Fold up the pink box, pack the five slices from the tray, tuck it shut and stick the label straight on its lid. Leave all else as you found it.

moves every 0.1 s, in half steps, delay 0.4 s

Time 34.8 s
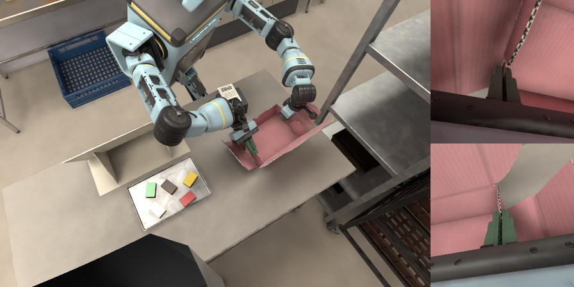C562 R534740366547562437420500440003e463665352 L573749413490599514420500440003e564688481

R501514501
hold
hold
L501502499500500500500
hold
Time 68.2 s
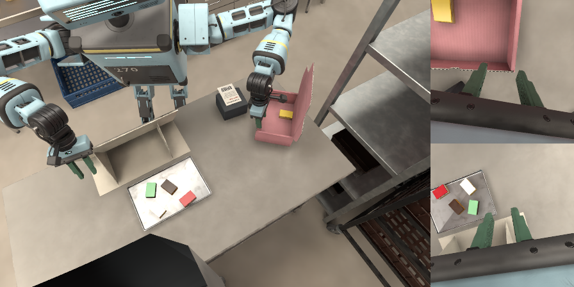C562 R391691325515592464408500461030e318632386 L536725391516598493458500409050e561656459

L405496406499516501500e448562371
L399498414500514500500e438546374
L390502425500510500500e427542382
L381504439e421526391
L378504447e420498399
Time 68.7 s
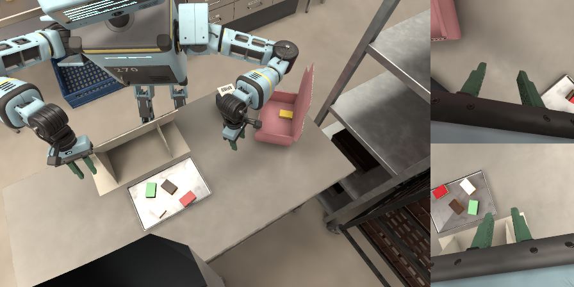C562 R391691325515592464408500461030e318632386 L511724366514599491445500417053e555678424

L374506453e414488407
L376504454e408486416
L376506454499502501500e401482423
L376508454e397488432
L391524459
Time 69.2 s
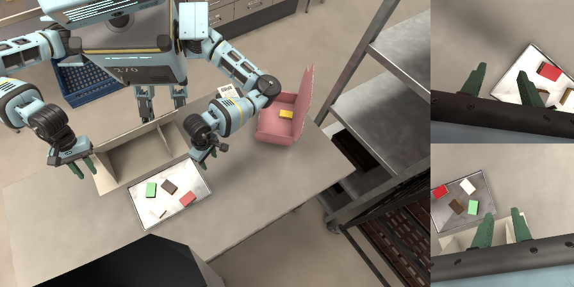C562 R391691325515592464408500461030e318632386 L477725347514599490440501420053e533683394

L421562470
L455570484
L483540494
hold
hold
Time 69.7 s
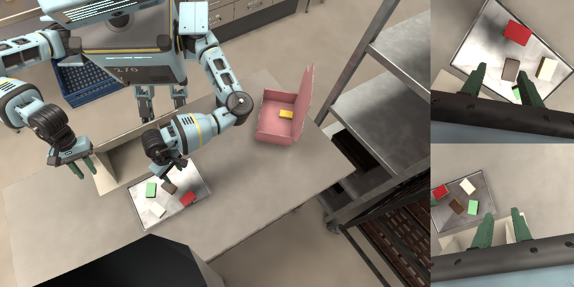C562 R391691325515592464408500461030e318632386 L448732336514598490440500420053e508683379

hold
L499538501500500500497
L497574503500498500496
L498576504
L499550501500500500497e496516504
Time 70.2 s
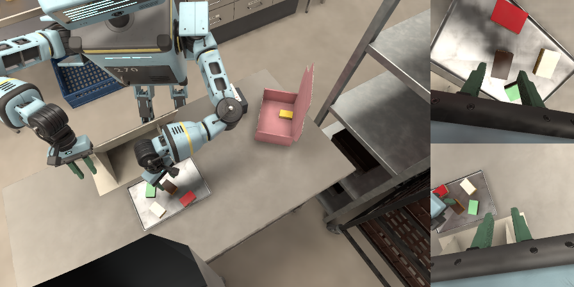C562 R391691325515592464408500461030e318632386 L445737335514599489439500420053e505685379

L500526500
L500508500500500500497
hold
L500500500500500500497
hold
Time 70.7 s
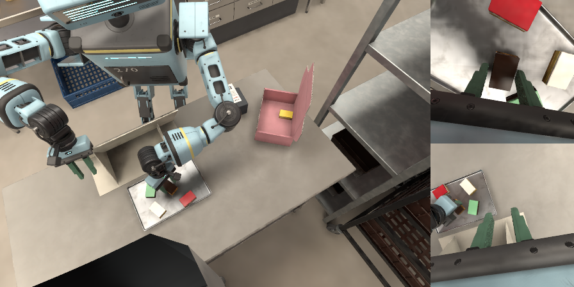C562 R391691325515592464408500461030e318632386 L445751335514599490440500420046e504692380

L500500500500500500497
hold
hold
L500500500500500500497
hold
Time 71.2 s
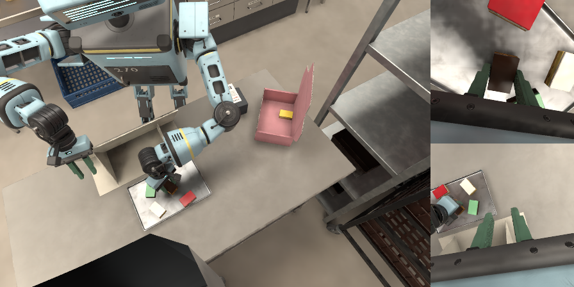C562 R391691325515592464408500461030e318632386 L445751335514599490440500420038e504692380

hold
L524462511
L551428523500498500500
L579432541
L598460559
L608474567e609480562
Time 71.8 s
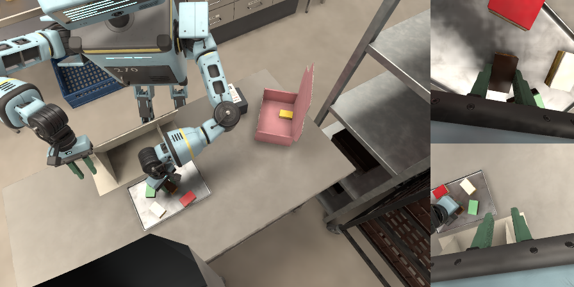C562 R391691325515592464408500461030e318632386 L445751336514599490440500420035e506691380

L609476568e608472572
L609474568
L608474569
L608474569
L609474568
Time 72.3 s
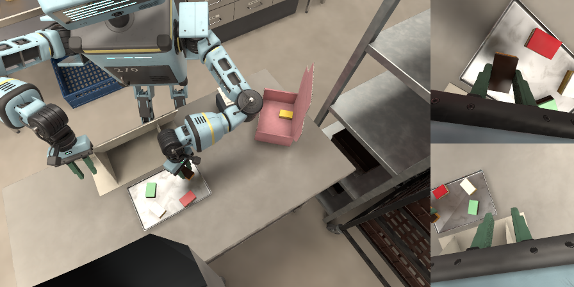C562 R391691325515592464408500461030e318632386 L469738349514598489441500419035e532684394

L610476569
L608476569
L608474569
L609476568
L609482568500494500500
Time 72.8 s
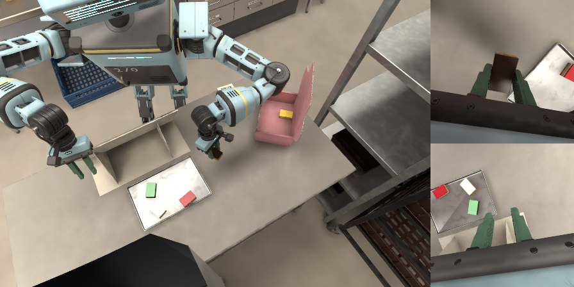C562 R391691325515592464408500461030e318632386 L498731367514599490441500419035e555675422

L609486568499486499500e502446629
L611494567501476499500e494456620
L611502567501470499500e485464604
L612506568500466500500e478466594
L612510565500466500500e477472581
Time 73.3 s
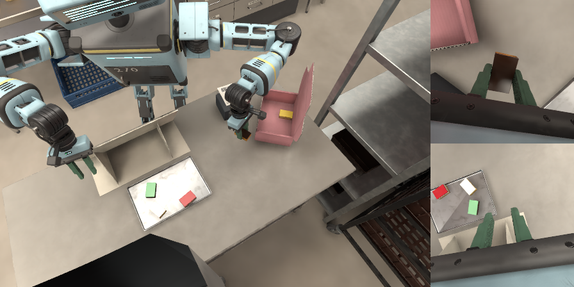C562 R391691325515592464408500461030e318632386 L530725387514598490445500417035e562660459

L608522555500470500500
L593534542501476499500
L557526523
L521508508
L500500500499500499500
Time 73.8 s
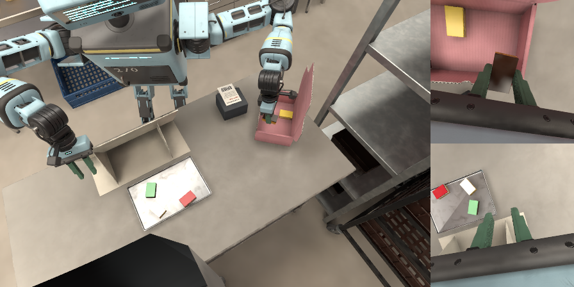C562 R391691325515592464408500461030e318632386 L560727404516599495471500404035e557652481

hold
L500500500
L503506497
L516536494
L527568488
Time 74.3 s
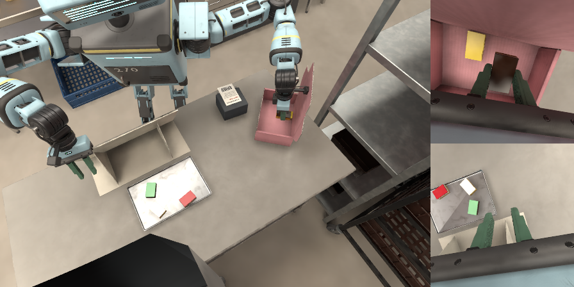C562 R391691325515592464408500461030e318632386 L567731407517598496476500403035e556651483

L523580490
L512574495
L503552500e506516480
L499530501
L499514499
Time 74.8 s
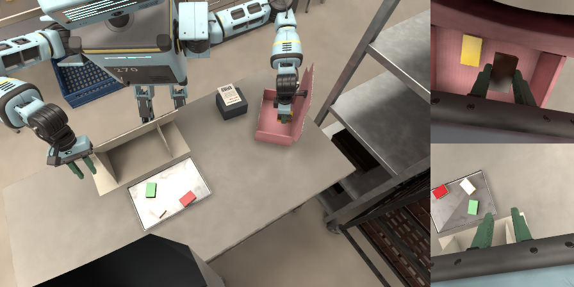C562 R391691325515592464408500461030e318632386 L571743406517598496476500403035e558653477

hold
L500500500
hold
hold
hold
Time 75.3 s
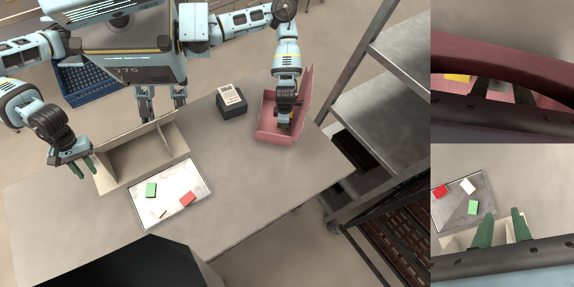C562 R391691325515592464408500461030e318632386 L571751406517598496476500403035e559656473

L500500500500500500512
hold
hold
hold
L494472503
L484424504
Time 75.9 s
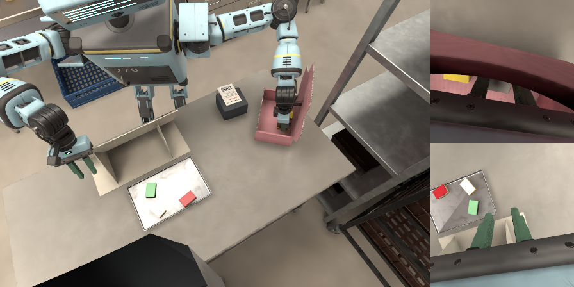C562 R391691325515592464408500461030e318632386 L571751406517598496476500403047e559656474

L467394500500502500500e486482543
L448394494501508501500e489490532
L430422475504522502500
L417460446504542502500
L407486423507556502503
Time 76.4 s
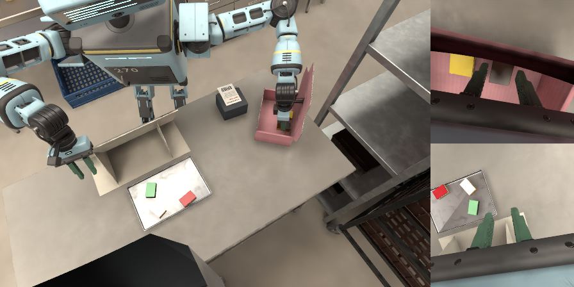C562 R392691325515592464408500461030e318632386 L569740406517598496476500403047e557653480

L403496416507562502500
L401500414507562502505
L401500417506560500500
L401500417504560502500
L403500416506560503500
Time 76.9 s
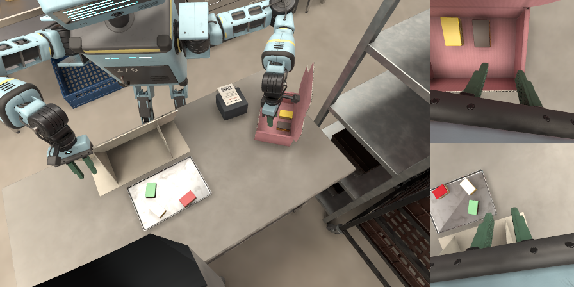C562 R391691325515592464408500461030e318632386 L546726391514599494440503420050e561657467

L403500416507560502500e479542377
L403500416506560500500
L403500416504560502503
L403502418506560503500
L403500418504560502500
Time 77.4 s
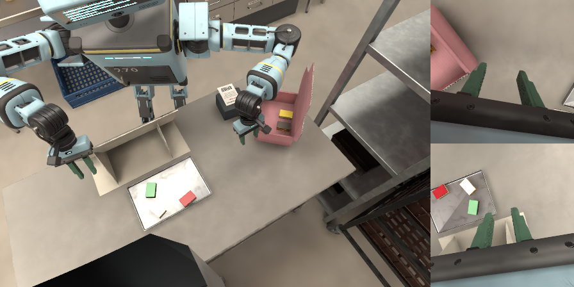C562 R391691325515592464408500461030e318632386 L522726371509599493409505460052e560669436

L403498418504560502500
L404500417506560500500e422508401
L404500417506560500500e414502407
L404500417504562502500e407500414
L403500418504562502500e400498421
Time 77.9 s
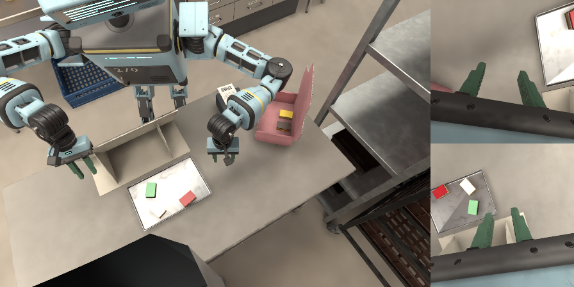C562 R391691325515592464408500461030e318632386 L496726349504600495401504515055e545677405

L419522430504552502500e409504440
L445558453501534501500
L474566475500518500500
L492540491
hold
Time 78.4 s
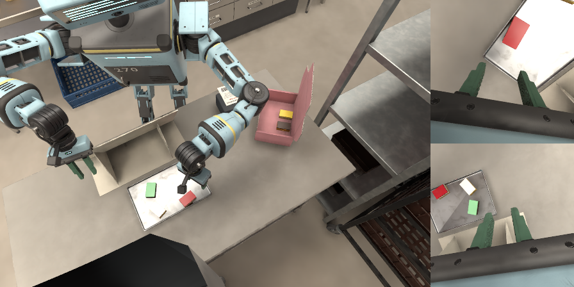C562 R391691325515592464408500461030e318632386 L470727327500600500425501566055e519677383

hold
hold
hold
L500536503500502500497
L498568504500502500496
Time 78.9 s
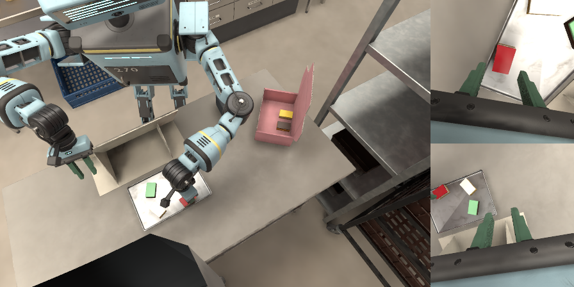C562 R391691325515592464408500461030e318632386 L465736322500600500433500575055e514681381

L498570504500502500500
L500548500500502500497
L500526500500500500500
L500508500499500501497
hold
